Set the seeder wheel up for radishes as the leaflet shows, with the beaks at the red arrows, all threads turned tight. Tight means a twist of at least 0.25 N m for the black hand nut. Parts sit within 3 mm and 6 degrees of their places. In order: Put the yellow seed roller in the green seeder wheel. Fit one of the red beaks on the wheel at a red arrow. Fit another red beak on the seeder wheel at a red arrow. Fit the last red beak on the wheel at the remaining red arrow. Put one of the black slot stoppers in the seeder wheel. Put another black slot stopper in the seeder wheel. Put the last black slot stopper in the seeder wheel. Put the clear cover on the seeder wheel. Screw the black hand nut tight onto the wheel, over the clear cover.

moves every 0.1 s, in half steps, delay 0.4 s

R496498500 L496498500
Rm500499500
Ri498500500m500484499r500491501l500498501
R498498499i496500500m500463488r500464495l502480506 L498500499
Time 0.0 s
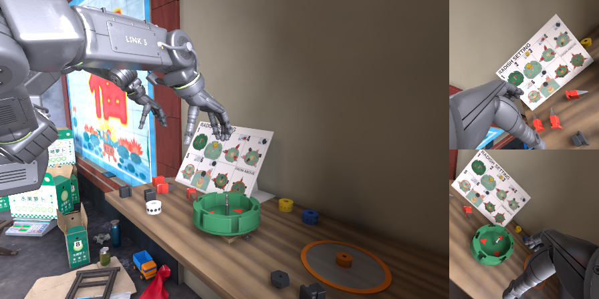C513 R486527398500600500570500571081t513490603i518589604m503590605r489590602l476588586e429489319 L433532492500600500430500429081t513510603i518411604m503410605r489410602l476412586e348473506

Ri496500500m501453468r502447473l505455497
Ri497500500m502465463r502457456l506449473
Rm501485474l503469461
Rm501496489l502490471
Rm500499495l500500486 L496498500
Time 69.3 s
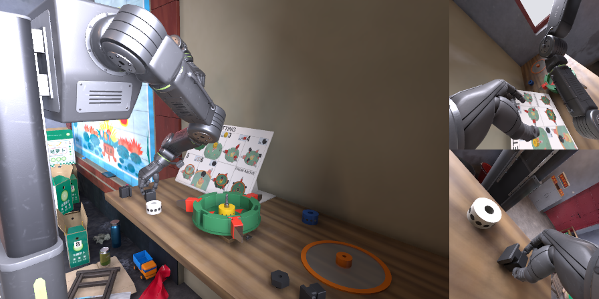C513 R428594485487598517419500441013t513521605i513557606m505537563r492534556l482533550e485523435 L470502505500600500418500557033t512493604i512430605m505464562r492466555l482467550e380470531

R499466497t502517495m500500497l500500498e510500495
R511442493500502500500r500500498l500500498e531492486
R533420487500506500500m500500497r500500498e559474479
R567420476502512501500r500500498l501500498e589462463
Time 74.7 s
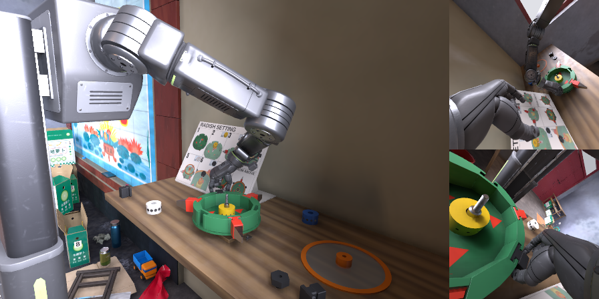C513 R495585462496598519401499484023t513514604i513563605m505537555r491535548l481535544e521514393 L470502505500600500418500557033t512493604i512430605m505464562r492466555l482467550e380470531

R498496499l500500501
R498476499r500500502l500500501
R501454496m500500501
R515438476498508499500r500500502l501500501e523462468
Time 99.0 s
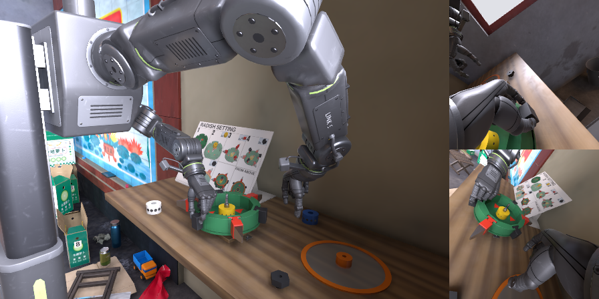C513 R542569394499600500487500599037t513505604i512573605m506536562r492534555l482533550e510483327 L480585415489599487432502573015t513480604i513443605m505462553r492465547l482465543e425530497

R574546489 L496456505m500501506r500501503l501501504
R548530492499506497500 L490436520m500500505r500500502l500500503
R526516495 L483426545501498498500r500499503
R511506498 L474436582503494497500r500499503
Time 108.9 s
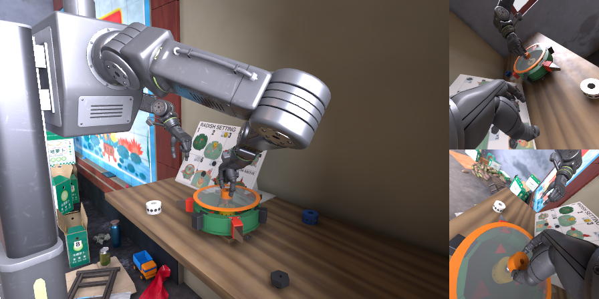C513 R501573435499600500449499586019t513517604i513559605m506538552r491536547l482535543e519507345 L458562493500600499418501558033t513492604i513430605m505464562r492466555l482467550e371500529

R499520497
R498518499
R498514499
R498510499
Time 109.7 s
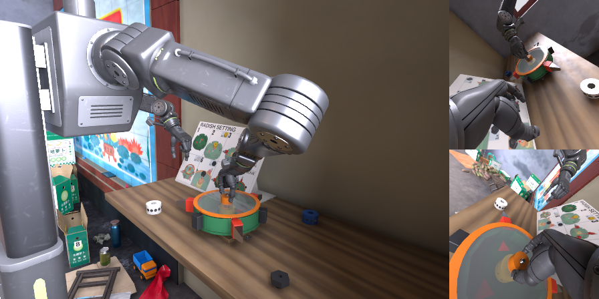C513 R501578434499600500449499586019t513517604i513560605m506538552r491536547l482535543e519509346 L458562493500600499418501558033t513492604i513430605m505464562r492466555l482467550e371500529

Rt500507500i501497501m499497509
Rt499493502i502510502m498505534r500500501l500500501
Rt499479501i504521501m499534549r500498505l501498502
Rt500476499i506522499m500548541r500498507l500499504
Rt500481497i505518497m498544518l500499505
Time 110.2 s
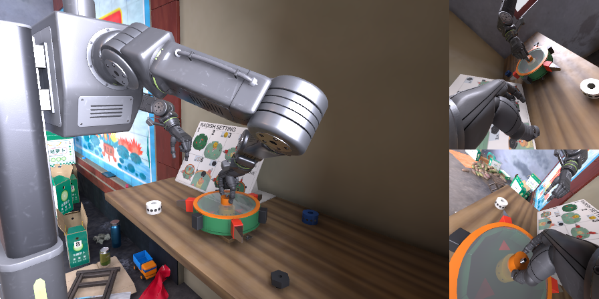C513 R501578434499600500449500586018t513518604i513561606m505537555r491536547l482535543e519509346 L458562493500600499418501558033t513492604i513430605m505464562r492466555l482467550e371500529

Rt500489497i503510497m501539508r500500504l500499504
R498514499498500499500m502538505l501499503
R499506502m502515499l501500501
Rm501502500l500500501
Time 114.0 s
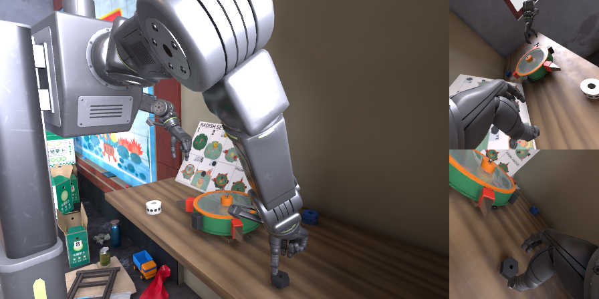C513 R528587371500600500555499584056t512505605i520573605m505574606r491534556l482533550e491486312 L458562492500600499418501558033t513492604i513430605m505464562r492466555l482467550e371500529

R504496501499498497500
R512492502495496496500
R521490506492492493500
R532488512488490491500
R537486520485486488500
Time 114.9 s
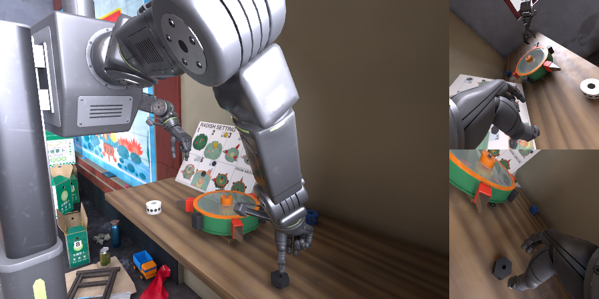C513 R533586373505600494550502586056t512505605i520573605m505574606r491534556l482533550e495484315 L458562492500600499418501558033t513492604i513430605m505464562r492466555l482467550e371500529

R527496581485476488500e553520546 Le500500500
R517502592488476491500e555532548
R503508601489478494500
R489512605493482497500
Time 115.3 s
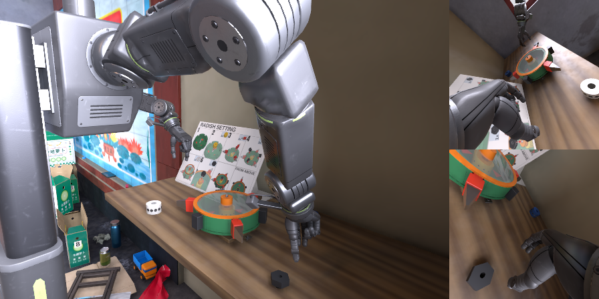C513 R541584380514598486541508591056t512505605i520573605m505574606r491534556l482533550e503483321 L458562492500600499418501558033t513492604i513430605m505464562r492466555l482467550e371500529

R476516604496486500500e537558550
R465520598499490504500e518578537
R458524585498494510500e503592527
R452526565499500515500e482604513
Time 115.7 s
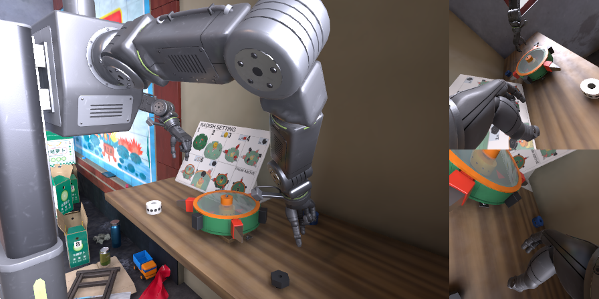C513 R543585396519596481530512595056t512505605i520573605m505574606r491534556l482533550e512489329 L458562493500600499418501558033t513492604i513430605m505464562r492466555l482467550e371500529

R453528545500508517500e465610502
R458522521501512520500e450600490
R462514505503514520500e435596480
R465506496507516522500e422592475
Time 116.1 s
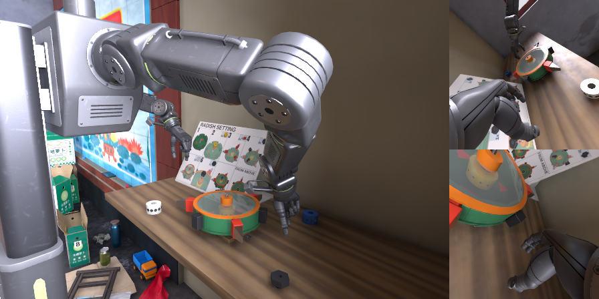C513 R537588411516597480524515596056t512505605i520573605m505574606r491534556l482533550e514502335 L458562493500600499418501558033t513492604i513430605m505464562r492466555l482467550e371500529

R473494488514516520500e408588472
R478482479519514518500i502500500e396582470
R485472467523512513500i502499500e384574467
R494466449524514505500e377562469
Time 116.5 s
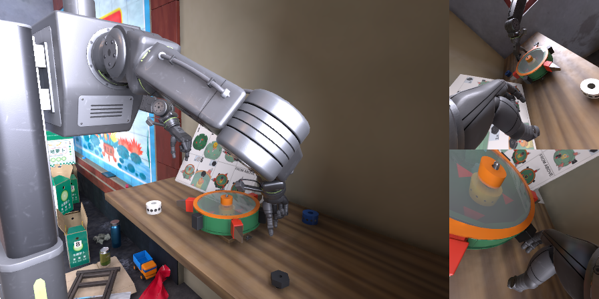C513 R530591414504598481529517594056t512505605i518574605m505574606r491534556l482533550e505518332 L458562493500600499418501558033t513492604i513430605m505464562r492466555l482467550e371500529

R501466428522516500500i503499500e375550470
R509470407516518497500i501499500e378536473
R510474393510518495500e383522476
R507476385507518494500i499500500e389510478
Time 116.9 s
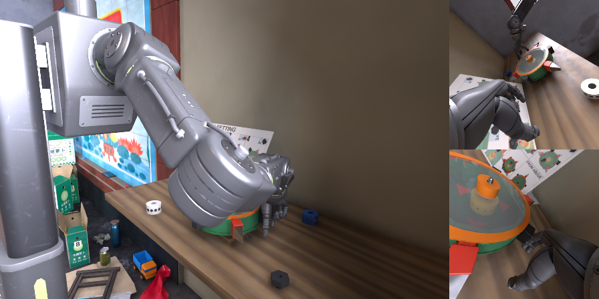C513 R528588410493599493536509593056t512505605i519574605m505574606r491534556l482533550e487530327 L458562492500600499418501558033t513492604i513430605m505464562r492466555l482467550e371500529

R503476384503518493500e398502481
R497478388499516491500e410496483
R495480400497514490500e425494489
R493482416496512492500e440492490
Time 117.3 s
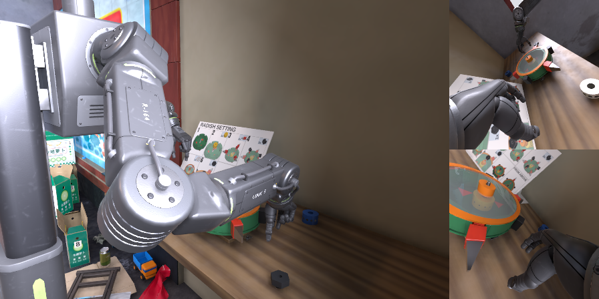C513 R529584394494600502545501589056t512505605i520573605m505574606r491534556l482533550e468535323 L458562493500600499418501558033t513492604i513430605m505464562r492466555l482467550e371500529

R494486436496508494500e455492494
R495490457497506497500e472494496
R496494477e485496499
R497496490e494500500
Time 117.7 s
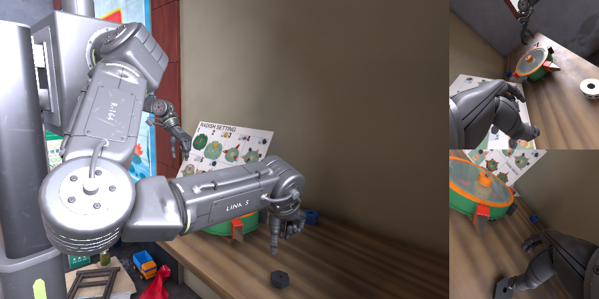C513 R528581377498600502552499585056t512505605i520573605m505574606r491534556l482533550e454534320 L458562492500600499418501558033t513492604i513430605m505464562r492466555l482467550e371501529

hold
hold
hold
R498516499
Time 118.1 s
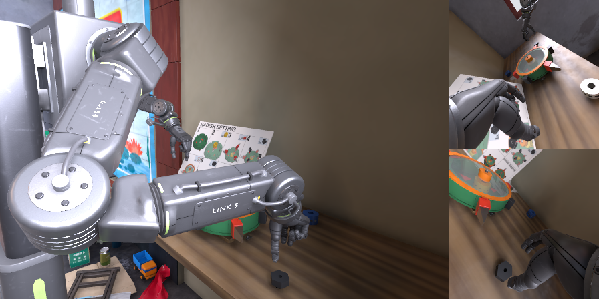C513 R528580372500600500555500584056t512505605i520573605m505574606r491534556l482533550e450533320 L458562493500600499418501558033t513492604i513430605m505464562r492466555l482467550e371500529

R500530500
R500538500498500499500
R498536499
R498526499
R498516499
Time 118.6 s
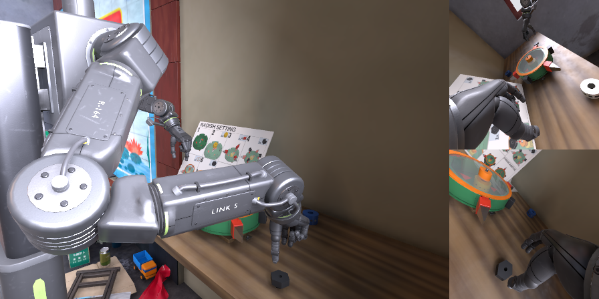C513 R528582372500600500555500584056t512505605i520573605m505574606r491534556l482533550e450534320 L458562493500600499418501558033t513492604i513430605m505464562r492466555l482467550e371501529

hold
R498502499
hold
hold
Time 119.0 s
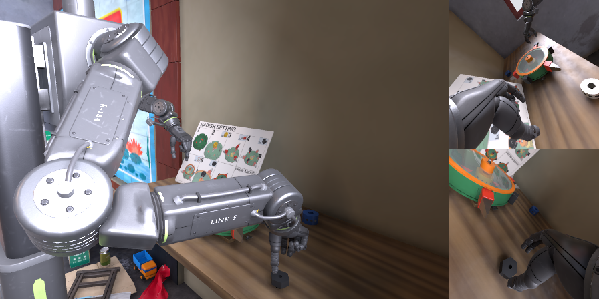C513 R528587372500600499555501584056t512505605i520573605m505574606r491534556l482533550e450535321 L458562493500600499418501558033t513492604i513430605m505464562r492466555l482467550e371501529

R499522497
R497544497503500499500
R497556497
R498554499
R498538499
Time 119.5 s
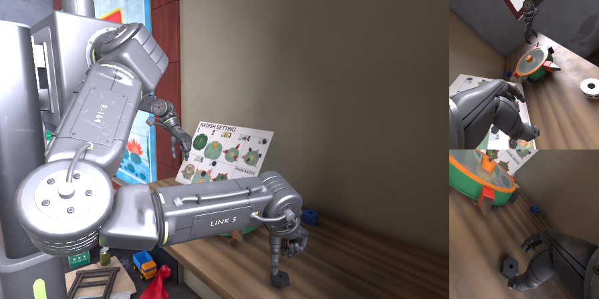C513 R528588372500600499555501584056t512505605i520573605m505574606r491534556l482533550e450536322 L458562493500600499418501558033t513492604i513430605m505464562r492466555l482467550e371501529

hold
hold
hold
hold
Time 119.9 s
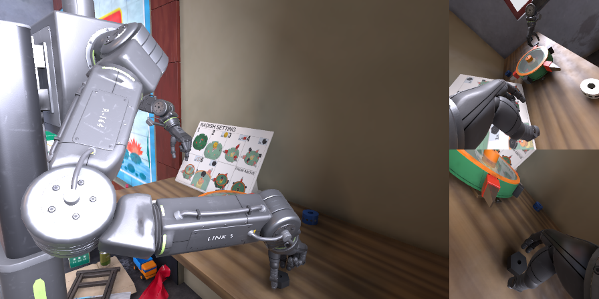C513 R528596371500600501554499584056t512505605i520573605m505574606r491534556l482533550e450538324 L458562493500600499418501558033t513492604i513430605m505464562r492466555l482467550e371501529

Rt500501499i500497500m500497499
Rt500507499i500491500m500492499
Rt500511500i500487500m500488500
Rt500512500i500488500m500488500
Rt500510500i500495500m500495500
Rt500501500i500499500m500499500r500500499
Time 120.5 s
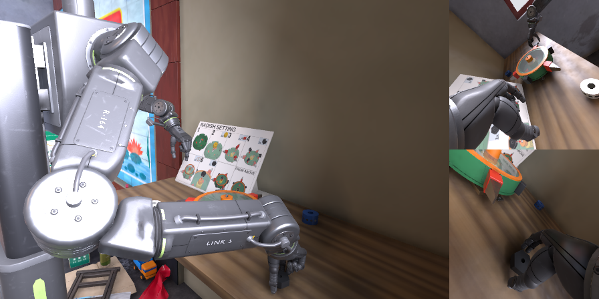C513 R528597371500600500555499584053t512506604i520572605m505572605r491534556l482533550e450538324 L458562493500600499418501558033t513492604i513430605m505464562r492466555l482467550e371501529

Rt501506499i500497499m500497499r500500498l500500499
Rt501512498i499494499m500494498r500500497l501500498
R498496499t501515498i499493499m500493498
R498476499t501516497i499491499m500491498r500500498l501500498
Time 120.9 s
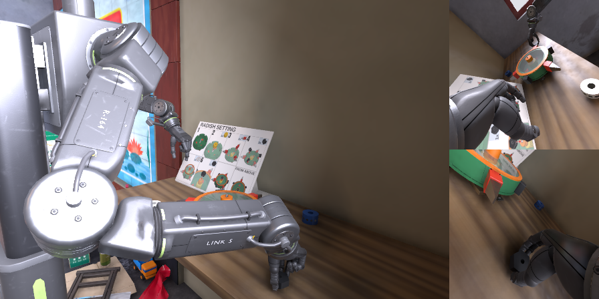C513 R528597371500600500555499584036t512514605i520562605m505563606r491534556l482533550e450538324 L458562493500600499418501558033t513492604i513430605m505464562r492466555l482467550e371501529

R497454501500496500500i499491498r500500498l501500498
R494432511500482500500r500500498
R486422525500464500500r500500498l500500498
R479428545500442500500
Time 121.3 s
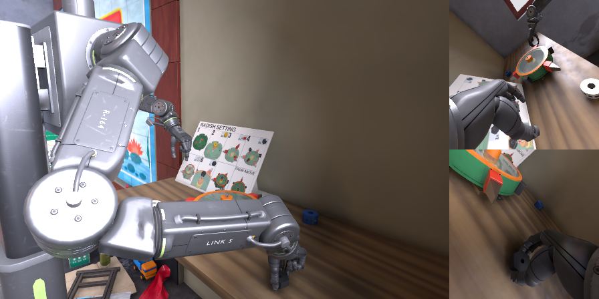C513 R528597371500600500555499584034t512515605i520561605m505562605r492534553l483533548e450538324 L458562493500600499418501558033t513492604i513430605m505464562r492466555l482467550e371501529

R471442562500424500500r500500498l500500498
R468458569500414500500
R467468571500408500500r500501498l500501498
R468474569501406503500e617458497
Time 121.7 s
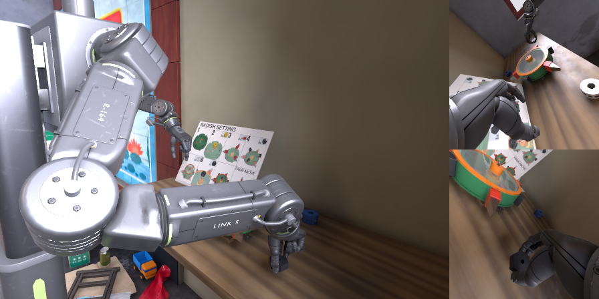C513 R527585375501600500540500592034t512515605i520560605m505561605r492534551l482533546e454533320 L458562493500600499418501558033t513492604i513430605m505464562r492466555l482467550e371501529

R469476565501406503500e626450505
R470478563501406503500t502516497r500501499l500501499e639434511
R471480562502406501500e647422525
R471482562502406501500e651414542
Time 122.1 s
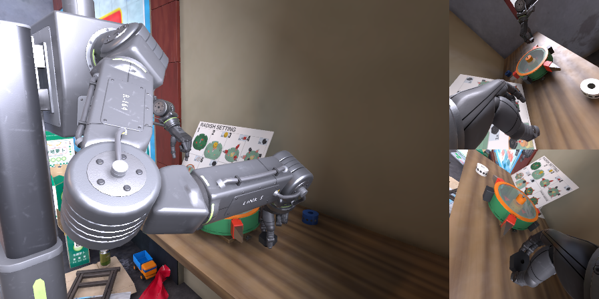C513 R522579386501600500492500600034t512515605i520560605m505561605r492534549l482533544e469528318 L458562493500600499418501558033t513492604i513430605m505464562r492466555l482467550e371501529

R471482560500408500500e644420560
R473480556500408500500r500501499l500501500e619454575
R474480552500410500500e587498582
R477480549499416502500e567518583
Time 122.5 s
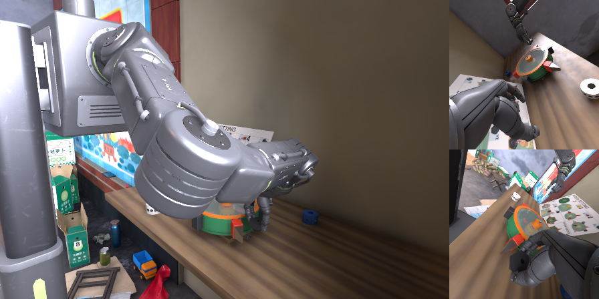C513 R517576397500600500443500582034t513514605i520560605m505561605r492535548l482534543e492517321 L458562492500600499418501558033t513492604i513430605m505464562r492466555l482467550e371501529

R477482549500422500500e567504585
R478482547500428500500e572476587
R478484547500432500500e575454590
R481484546500434500500e573442596
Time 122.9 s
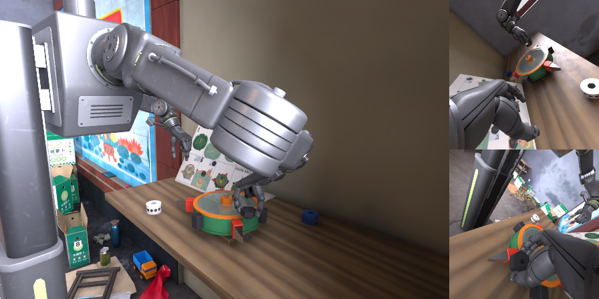C513 R513574407500600500410500544034t513514605i520560605m505561605r492536547l482535543e508513333 L458562493500600499418501558033t513492604i513430605m505464562r492466555l482467550e371500529

R479482550500432500500e569436611
R475480557500424500500e565428633
R472478564500418500500e557422651
R472478570499418497500e543422665
